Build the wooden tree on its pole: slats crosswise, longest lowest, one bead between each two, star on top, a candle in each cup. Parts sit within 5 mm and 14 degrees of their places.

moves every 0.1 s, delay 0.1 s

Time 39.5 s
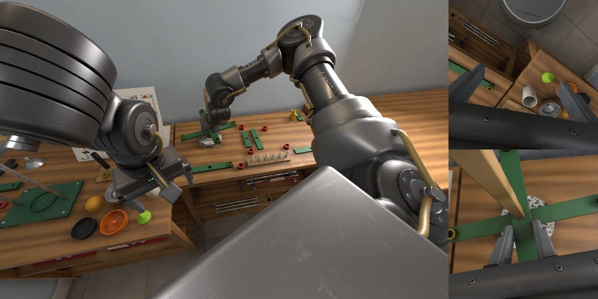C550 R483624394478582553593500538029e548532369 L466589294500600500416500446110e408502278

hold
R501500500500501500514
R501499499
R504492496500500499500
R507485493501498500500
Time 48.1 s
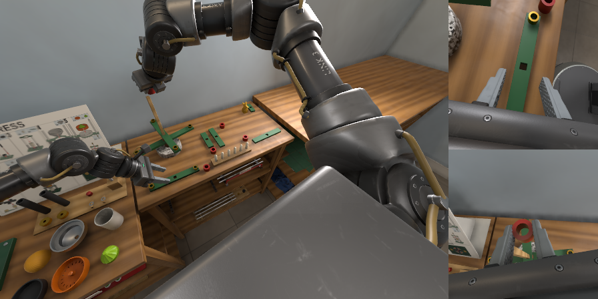C550 R427571390448567553572500570027e523513357 L440637336551582528548500412052e371566267

hold
hold
hold
R503502492
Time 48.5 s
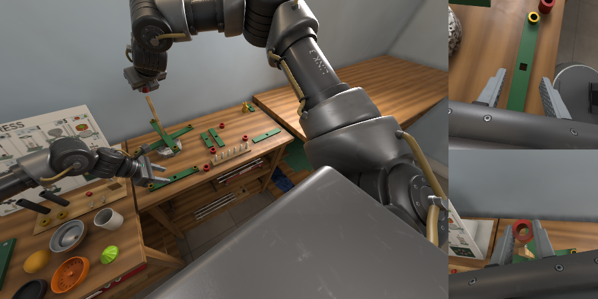C550 R426570389448567553572500569027e522512356 L440637335551582528548500412052e371566266

R506504486
R507505484
R505504487
R502504492
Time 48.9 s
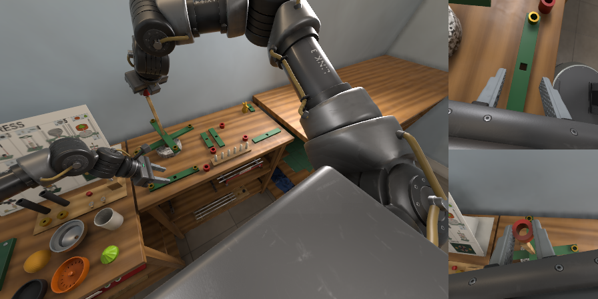C550 R428572384448567553572500570027e523512357 L440637335551582528548500412052e371566266

R501505497
R500505500
R500505500
hold
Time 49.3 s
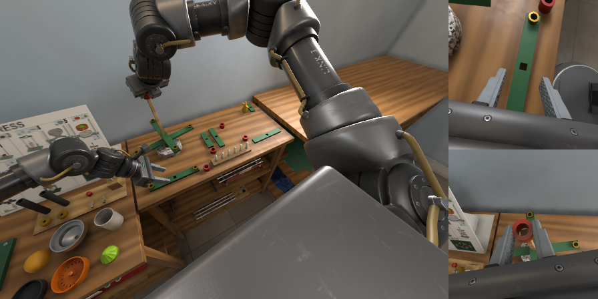C550 R429573383448567553572500570027e523513357 L440637335551582528548500412052e371566266

hold
R500499500
hold
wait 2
R501512500 L503507501
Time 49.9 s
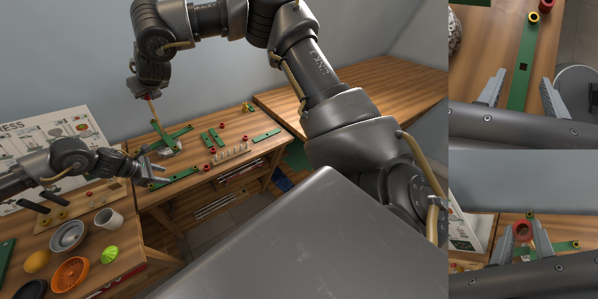C550 R428574383448567553572500570027e523513357 L440637335551582528548500412052e371566266

R501525500 L504515502
R501539500e494518506 L504521502
R501545501e493523507 L501520502
R501548500 L501516500
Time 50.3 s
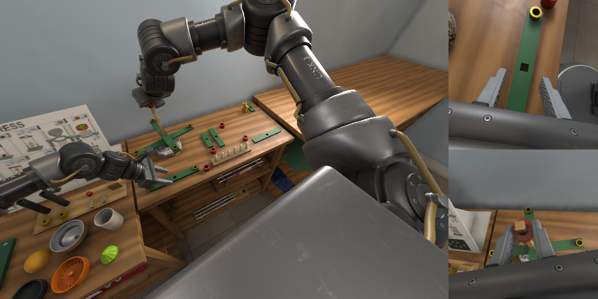C550 R429587383448567553572500570027e521519359 L441644336551582528548500412052e373571267

R501550500 L500511500500500500466
R500549500 L501505500
R501548500
R501545500
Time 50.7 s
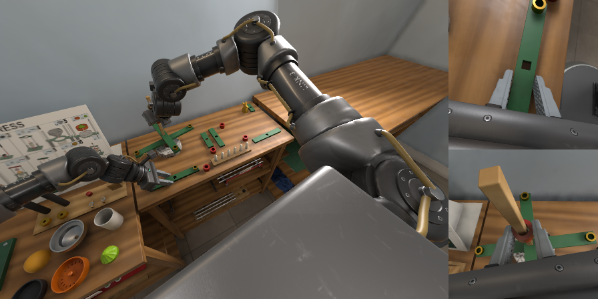C550 R429606383448567553572500570027e519533363 L442647336551582528548500412030e373572267

R501541500e494525503
R501532500 L500500500
R501520500
R501509500
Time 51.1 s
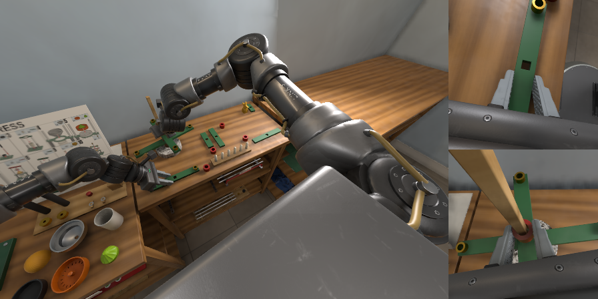C550 R429619383448567553572500570027e517541363 L442647336551582528548500412029e373573267

R501503500
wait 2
R501500500500501500516
R502499499500500500525
R509493495500499500500
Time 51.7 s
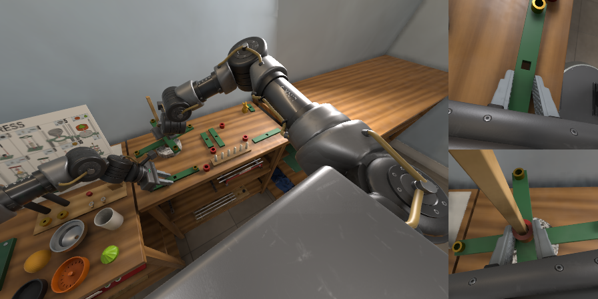C550 R429620383449567554572500569032e517542364 L442647336551582528548500412029e373573268

R519487492500496500500 L500501500
R534491496500490500500
R546499503500483500500 L500498500
R558508510500478500500 L500488501
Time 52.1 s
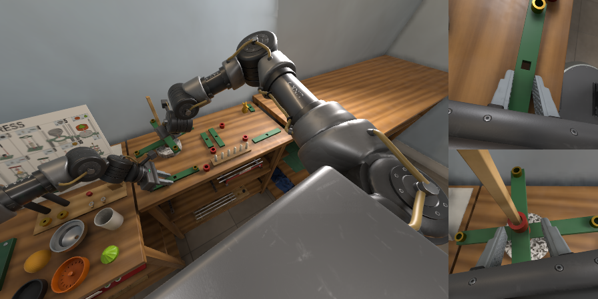C550 R438617382444567549566500575052e534539369 L442647336551582528548500412029e374573268

R563510512500475500500 L500474503
R565512511500474500500e594514499 L499457506
R565512510500473501500e587518491 L497445509500499500500
R564513510499473501500e578520485 L495439513500498500500
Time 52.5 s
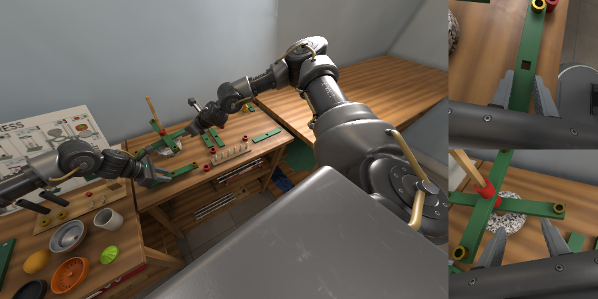C550 R466622386430567525533499594052e570545369 L441632338550582528549500413029e372563268

R566515511499474500500e564517483 L494438515500498500500e501458505
R566514512500474500500e550512483 L494438518500497500500e504456505
R566514512500474500500e538509485 L493438521500497500500
R567515511500474500500 L491441524500496500500
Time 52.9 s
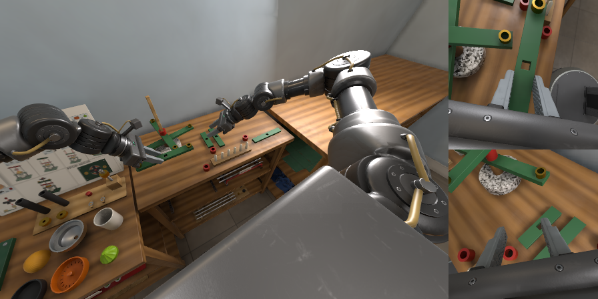C550 R488627390426567502502500600052e592551362 L439611344549582530551500414029e373546270

R567514511500474500500e516507492 L489442529500496500500
R566514511500474500500 L488446534500495500500
R563514510499475499500 L486449537500494500500
R550511508499480499500e485502509 L485454539500494500500
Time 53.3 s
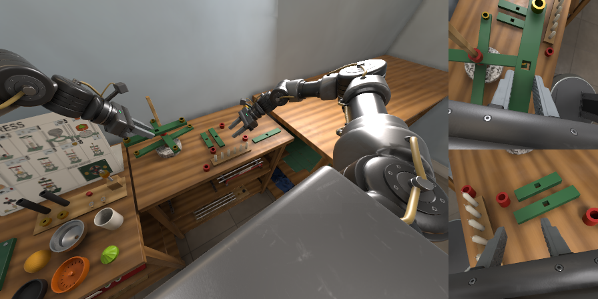C550 R518633395431567473464499593052e595552361 L433586358547582533557500418029e382532275

R535507506500486499500e485502506 L485458539501494500500
R518504503500493500500e491501504 L488468532501495500500
L491476523501496501500
R500500499500499499500 L495488512
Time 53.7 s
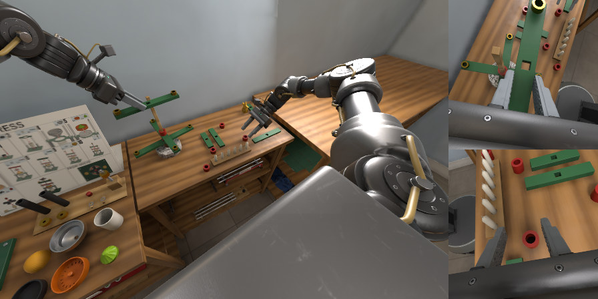C550 R528635396434567465452499588052e591553362 L429573370545582536562500422029e396522282

L498495505500499500500
hold
R499500500
hold
